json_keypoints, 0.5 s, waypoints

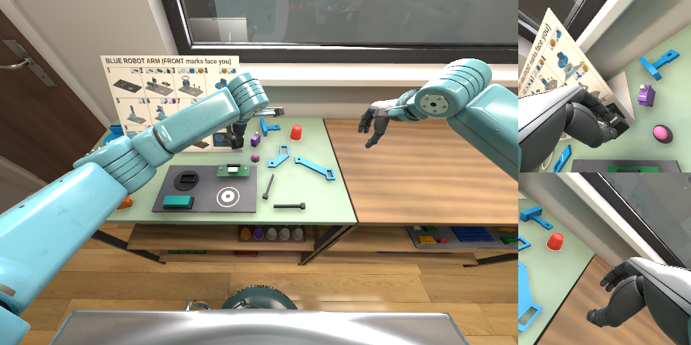R 565 -313 930, 0 0 -100, 99 -10 0, 49, tips 16 14 124, 21 79 126, 4 79 126. L 597 79 891, -5 11 -99, -89 -45 -1, 14, tips 15 -31 124, 22 -59 125, 5 -60 125. Base. Camera 174 1 1275, 59 0 -80, 1 -100 0
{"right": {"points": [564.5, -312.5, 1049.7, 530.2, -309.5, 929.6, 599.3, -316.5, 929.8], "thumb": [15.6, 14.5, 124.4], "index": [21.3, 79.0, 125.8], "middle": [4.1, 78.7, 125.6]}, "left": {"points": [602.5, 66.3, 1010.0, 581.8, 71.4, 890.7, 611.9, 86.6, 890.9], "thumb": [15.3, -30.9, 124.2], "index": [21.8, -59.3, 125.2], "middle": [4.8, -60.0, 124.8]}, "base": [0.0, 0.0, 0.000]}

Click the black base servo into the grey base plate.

{"right": {"points": [564.9, -313.0, 1049.1, 530.5, -309.9, 929.1, 599.8, -316.9, 929.2], "thumb": [15.6, 14.6, 124.5], "index": [21.3, 79.3, 125.7], "middle": [4.2, 78.7, 125.5]}, "left": {"points": [602.8, 66.1, 1009.9, 588.2, 74.3, 890.7, 606.0, 83.3, 890.8], "thumb": [19.8, -65.7, 108.7], "index": [19.5, -35.7, 113.9], "middle": [4.3, -50.3, 120.3]}, "base": [-10.0, 142.7, 0.000]}
